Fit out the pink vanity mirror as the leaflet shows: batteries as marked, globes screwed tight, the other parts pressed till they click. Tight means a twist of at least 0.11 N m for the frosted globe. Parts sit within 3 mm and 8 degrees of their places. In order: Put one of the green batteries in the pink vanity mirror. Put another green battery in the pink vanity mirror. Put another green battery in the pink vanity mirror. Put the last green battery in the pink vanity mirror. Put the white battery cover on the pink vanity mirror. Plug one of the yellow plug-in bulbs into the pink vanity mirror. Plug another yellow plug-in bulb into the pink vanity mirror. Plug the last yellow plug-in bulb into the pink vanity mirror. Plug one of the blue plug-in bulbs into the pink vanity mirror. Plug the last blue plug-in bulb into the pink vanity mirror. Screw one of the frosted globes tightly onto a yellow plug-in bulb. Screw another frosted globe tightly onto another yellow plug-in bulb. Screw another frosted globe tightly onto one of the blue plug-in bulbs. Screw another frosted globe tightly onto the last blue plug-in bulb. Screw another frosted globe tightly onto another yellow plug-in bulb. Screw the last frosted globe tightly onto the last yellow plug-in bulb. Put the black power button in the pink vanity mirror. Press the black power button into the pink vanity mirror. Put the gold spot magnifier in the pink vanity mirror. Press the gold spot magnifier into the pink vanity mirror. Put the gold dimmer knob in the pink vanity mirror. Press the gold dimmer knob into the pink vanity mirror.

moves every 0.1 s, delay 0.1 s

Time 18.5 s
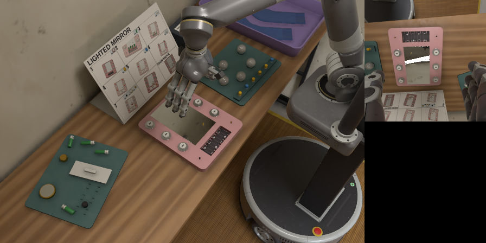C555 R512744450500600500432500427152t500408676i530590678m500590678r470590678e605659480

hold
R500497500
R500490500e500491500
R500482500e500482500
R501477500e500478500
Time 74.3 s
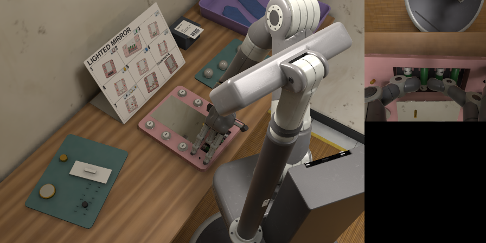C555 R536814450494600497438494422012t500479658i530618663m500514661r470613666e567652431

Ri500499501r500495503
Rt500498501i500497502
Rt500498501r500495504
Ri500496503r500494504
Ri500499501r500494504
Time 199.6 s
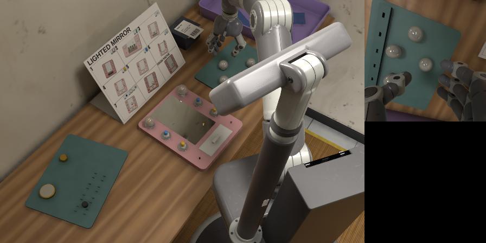C555 R548790545500600500407500537051t500461676i530536678m500536678r470536678e563677457

hold
R499505499
R499512499
R499522500
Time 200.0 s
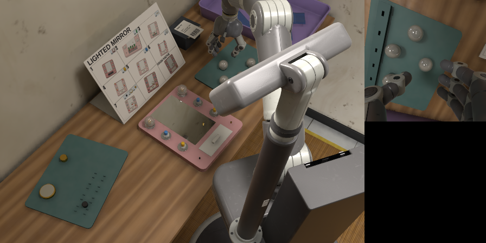C555 R548791545500600500407500537051t500461676i530536678m500536678r470536678e563678457

R499527500500501499500
R500528499
R500524500501500500500
R500519500
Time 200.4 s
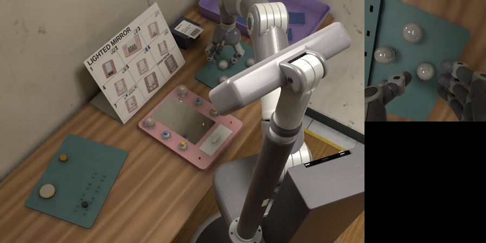C555 R547803545500600500408501538051t500461676i530536678m500536678r470536678e562683461

R500514500t500504500i500496500m500496500r500496500
R500509500t500512500i500488500m500488500r500488500
R500504499t500512500m500488500r500488500
R500501500t500501500i500500501m500499500r500499500
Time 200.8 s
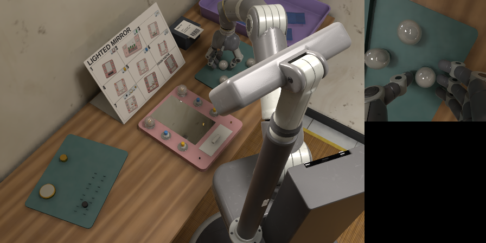C555 R547808545500600500408500538039t500467676i530530678m500530678r470530678e562686463

R500500500t500503499i500501500m500499500r500500499
Rt500505498i500500499m500497498r500500499
Rt500507498m500496499
R500499500t500507498i500497499m500495499r500497500
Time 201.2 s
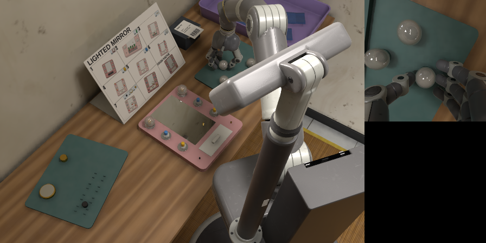C555 R547808545500600500408500538036t500470676i530528678m500530678r470527677e562686463

R500497500t500505499
R500491500i500498500m500494499
R500476500m500493498
R500462499500499500500t500505499r500499500
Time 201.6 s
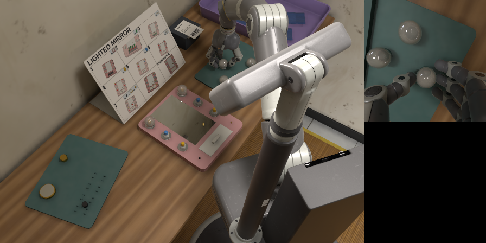C555 R547805545500600500408500538036t500471675i530526677m500530678r470525677e562685462

R498455496500495500500i500499500m500492498
R495458490499489500500
R490474482499480500500
R485492475499472500500
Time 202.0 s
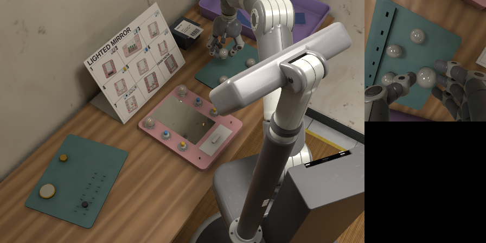C555 R546787542500600501404500526035t500471675i530525677m500530678r470524677e563675456

R482500468500464499500
R479500463500458499500
R478499461500456500500
R477500461499455500500
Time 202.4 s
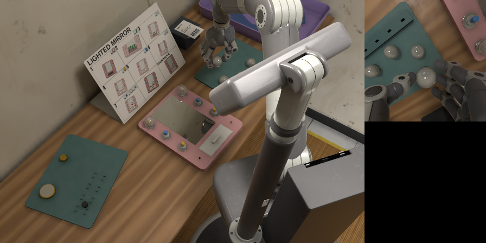C555 R537787527500600501405501469035t500471675i530524677m500530678r470524677e565666448

R478501461499456500500
R478500461499456500500
R478499461499456500500
R478500462499456500500
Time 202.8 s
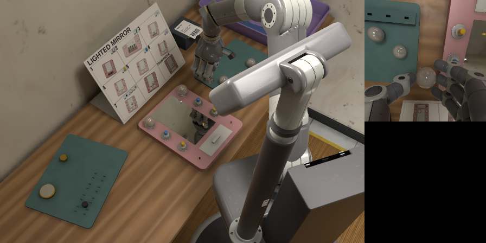C555 R528787509500600501446501416035t500471675i530524677m500530678r470524677e567660441

R480500466499461500500
R484500472500468500500
R489500480500478500500
R493500488499486500500
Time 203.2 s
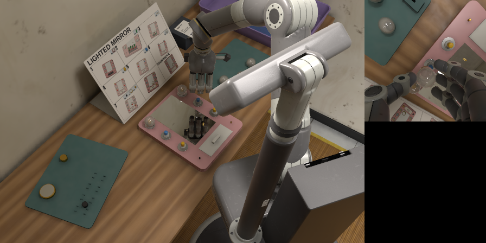C555 R520787495500600501499501400035t500471675i530524677m500530678r470524677e568656436

R497500494499493500500
hold
hold
hold
R499505501499501501500t500506499i500499500m500492498r500499500
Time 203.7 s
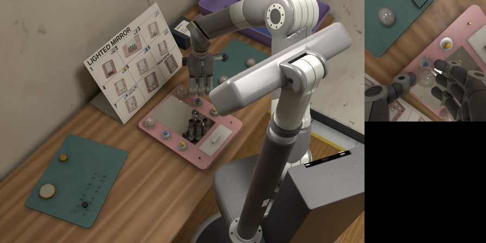C555 R519787493500600500508500400035t500471675i530524677m500530678r470524677e568655435

R499510500t500508498i500498500m500491498r500498500
R500516500
R500520500t500508498i500498500m500490498
R500521500m500489498r500498500
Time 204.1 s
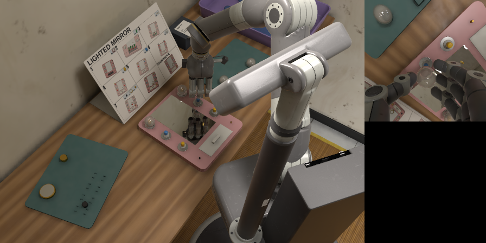C555 R518792493499600499508499400035t500472675i530523677m500530678r470523677e568658439

R500518500
R500514500
R500511500e494504503
R500509500e494503502
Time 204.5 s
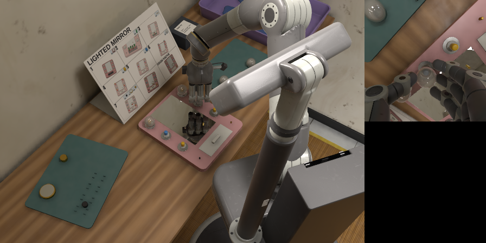C555 R518799493499600499508499400035t500473675i530522677m500531679r470521677e567661442

R500507499t500508498i500499500m500488497e497502503
R500505500e499502503
R500503500501502500500e499501501
R500501500500512500500e496500499
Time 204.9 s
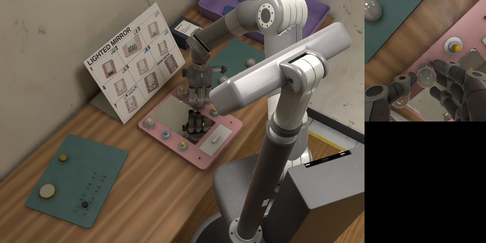C555 R518803493499600499508500400035t500472676i530521677m500530679r470521677e565662443

R500501500500523500500
R500501500500538500500
R501501499500551500500
R500501499500556500500
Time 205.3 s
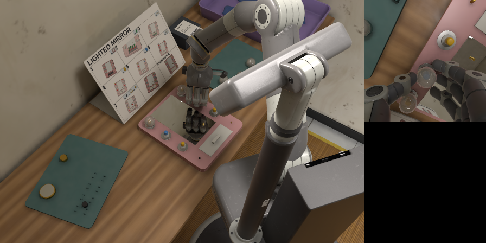C555 R518803493499600500473499404034t500472676i530521677m500530679r470521677e562661442

R500501499500556500500
R500501499500557500500
R500501499500557499500
R499501499500557499500
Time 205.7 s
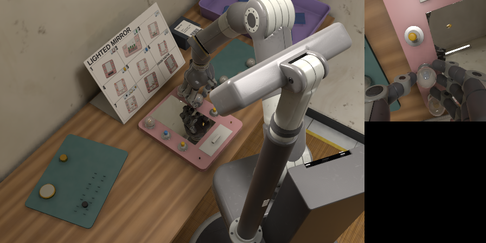C555 R519803493499600500409499458034t500472676i530521677m500530679r470521677e555660438

R499501499500557500500
R499501499500557500500
R499501499500556500500
R499501499500556500500
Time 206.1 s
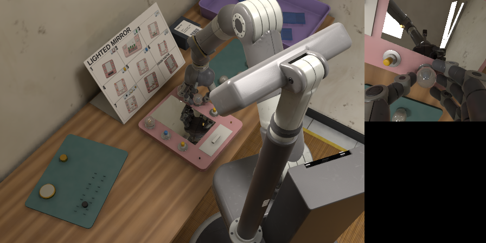C555 R519803493500600500409500542034t500472676i530521677m500530679r470521677e547659434

R499501500500556500500
R499501500500556500500
R499501500500556500500e476504490
R499502500500556500500
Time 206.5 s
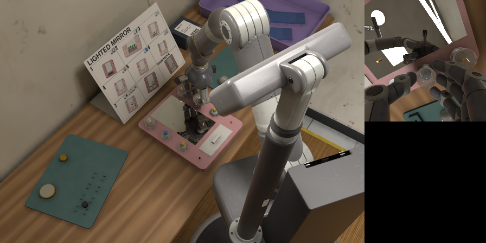C555 R518803492500600500474500596034t500472676i530521677m500530679r470521677e539659430

R499501501500557499500
R499501501500557500500
R500502501500556500500
R500501501500556500500
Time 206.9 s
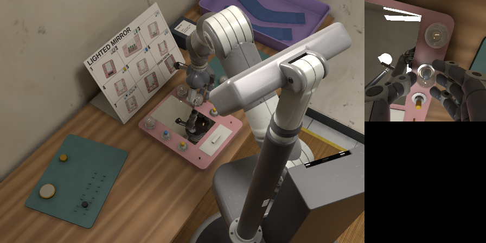C555 R518803492500600500557500582034t500472676i530521677m500530679r470521677e529662426

R499501501500556500500
R500501501500556500500
R501501501500556500500
R500501501500556500500
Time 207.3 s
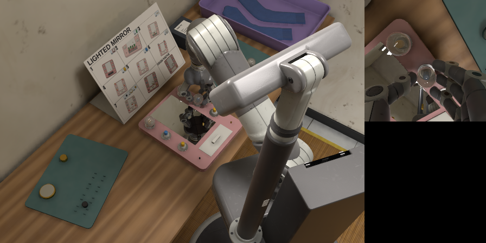C555 R518803493500600500600500510034t500472676i530521677m500530679r470521677e520665422

R500502501500556500500
R501502501500556500500
R501501500500556500500
R501501500500556500500
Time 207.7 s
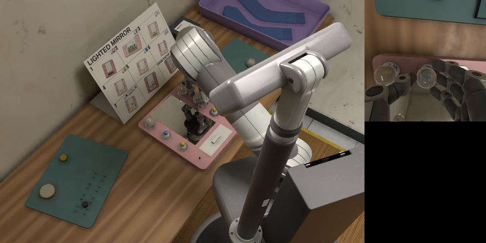C555 R518803493500600500572500430034t500472676i530521677m500530679r470521677e509672417

R501501500500554500500
R501501500500543500500
R500501500500530500500
R500501500500516500500
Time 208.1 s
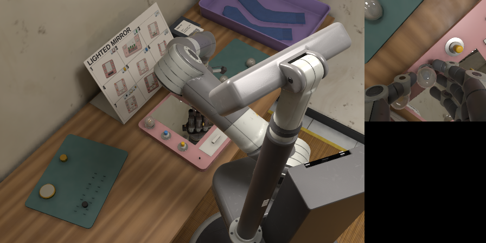C555 R518803493500600500502500400034t500472676i530521677m500530679r470521677e500680413

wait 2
Rt500506499m500491498
R500500500t500502500m500497500
Rt500499500i500501500m500501500r500501500
R500499500t500498500i500503500m500502500r500503500
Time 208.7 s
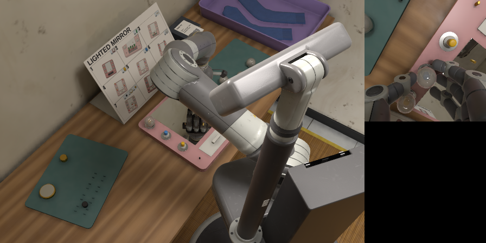C555 R518803493500600500488500401036t500472676i530521677m500531679r470521677e498682412

Rt500497500i500504500m500503500r500504500
R500499500500498500500t500496500i500505500m500504500r500505500
R500500500499488500500t500494500i500509501m500505500r500509501
R500501499499475500500i500508501m500501500r500508501
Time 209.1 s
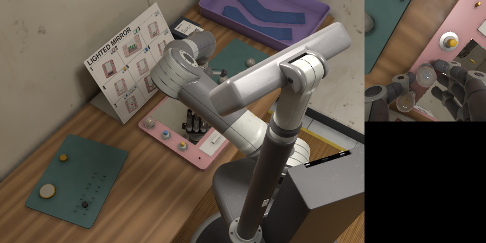C555 R518803493500600500492500400043t500468676i530525677m500534679r470525677e498681412

R501501500500461500500m500498499r500507501
R500500500501450500500i500503500
R499499500500445500500i500502500r500502500
R499499499500443500500
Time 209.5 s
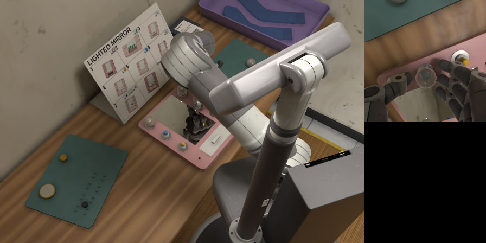C555 R518803493500600500553500415046t500464676i530532678m500534678r470533678e505675415

R499500499500443500500
R500500499500444500500
R500500499500444500500
R500500499500444500500
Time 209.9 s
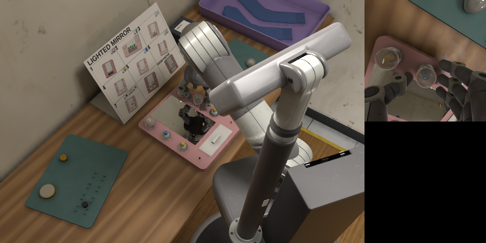C555 R518803493501600500599499487046t500464676i530533678m500534678r470533678e516668420

R500499499500444500500
R500499499500444500500
R501500499500445500500
R501500499499445500500
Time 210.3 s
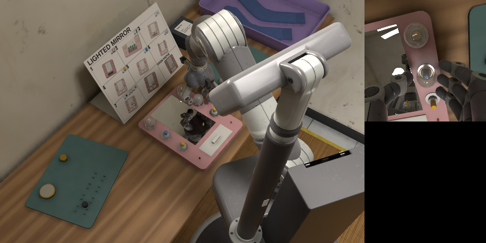C555 R518803492501600501566499575046t500464676i530533678m500534678r470533678e528662425

R501500499499444500500
R501500500500444500500
R501500500500445500500
R501500500499445500500
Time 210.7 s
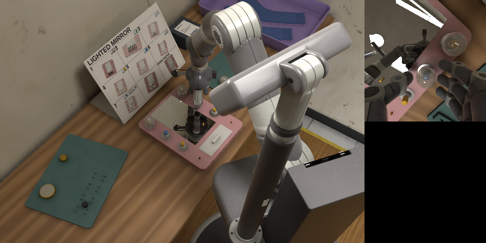C555 R518803492501600501497499600046t500464676i530533678m500534678r470533678e535660429

R501500500499444500500
R501500500500444501500
R501500500500444501500e517500508
R501500501500444500500
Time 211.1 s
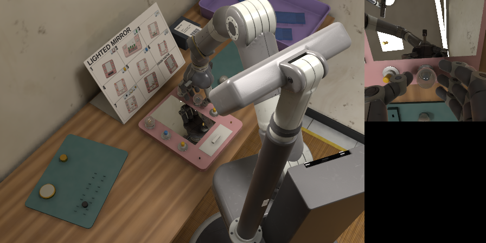C555 R519803492499600501422499562046t500464676i530533678m500534678r470533678e544659433

R501500501500444500500
R501500501500445500500
R501500501500444500500
R499500501500444500500
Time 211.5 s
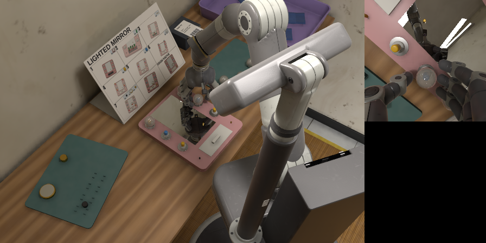C555 R519803493499600500402499481046t500464676i530533678m500534678r470533678e552659437

R499501501500444500500
R500501501500444500500
R500500501500444500500
R499500500500447500500
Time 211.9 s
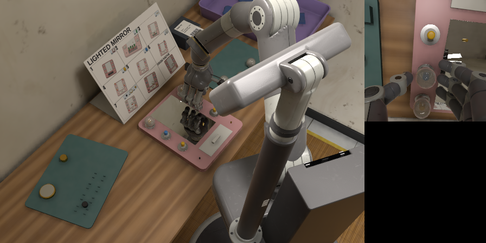C555 R519803493499600500452500412046t500464676i530533678m500534678r470533678e560661441

R499500500500457500500
R499500501500470500500t500505500i500496500m500496500r500496500
R500500500500485500500t500512500i500489500m500488500r500489500
R500501499t500505499i500499500m500498500r500498500
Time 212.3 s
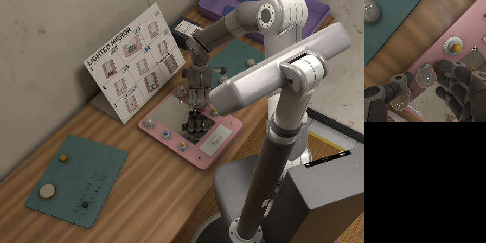C555 R518803493500600500508500400043t500466676i530532678m500532678r470532678e565663444

R501501500500500500500t500507498i500499500m500497499r500498499
Rt500510496i500499499m500495498r500498499
Rt500511496m500494498r500496499
Rt500513496i500493499m500490498r500494499
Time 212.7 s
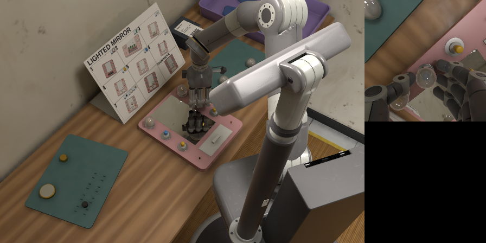C555 R518804493500600499509500400037t500471675i530528678m500531678r470527678e566663444

R500500499500502500500i500495499
R501500499500512500500r500496499
R501499499501524499500i500498500m500489498
R501500498501539499500t500512497i500498500m500488498
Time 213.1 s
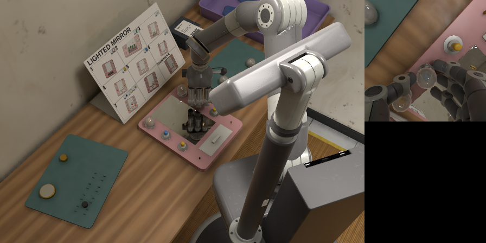C555 R518804493500600500496500400036t500472675i530523676m500531678r470522677e565663444

R502500498500551500500r500499500e482494490
R501499498500557500500
R501500498500558500500t500513496m500487497r500498500
R501500497500557500500
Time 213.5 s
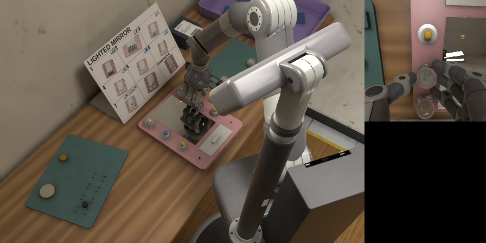C555 R519804493500600500428500431036t500472676i530521677m500531678r470521676e558661441

R500500497500557499500
R500500497500557499500
R499500497500557500500
R499500498500557500500
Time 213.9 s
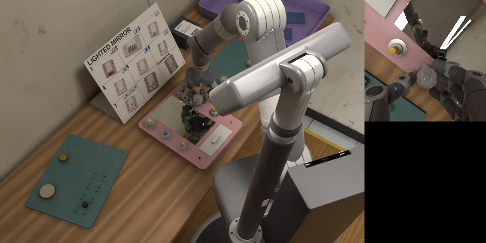C555 R519804493500600500400500510036t500472676i530521677m500532678r470519676e551660437

R499500498500558499500
R498500498500557499500
R498500499500556500500i500499500m500485497
R498500499500556500500
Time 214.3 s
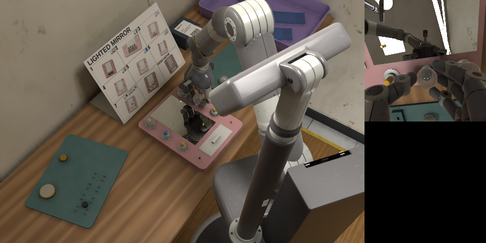C555 R519804492500600500444500583036t500473676i530521677m500532678r470519676e543659433

R499500500500556500500
R499500500500556500500
R499500501499556500500e476505490
R499500501499556500500
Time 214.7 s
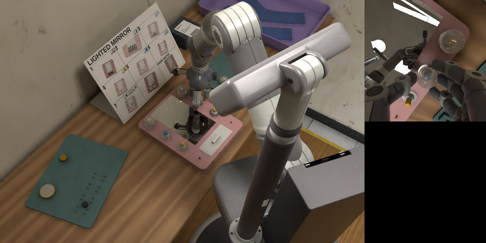C555 R518804492499600500538500593036t500473676i530520676m500532679r470519676e532661428

R500500501500556499500
R501500501500556499500
R501500501500556500500
R501500501500556500500
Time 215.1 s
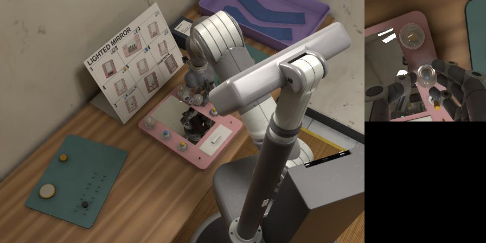C555 R518804492500600500595500531036t500472676i530520676m500531679r470519676e522664423

R502500501500556500500
R502500501500556500500
R502500501500556500500
R503500500500556500500
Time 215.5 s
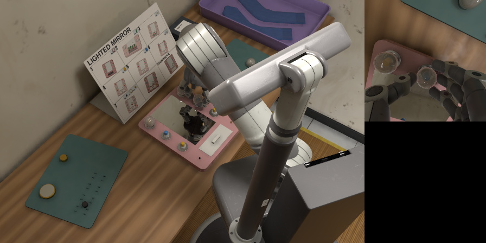C555 R518804493500600500590500457036t500472676i530520676m500531679r470519676e514668419

R503500500500556500500
R502500499500556500500
R502500499500554500500
R502500499500543500500
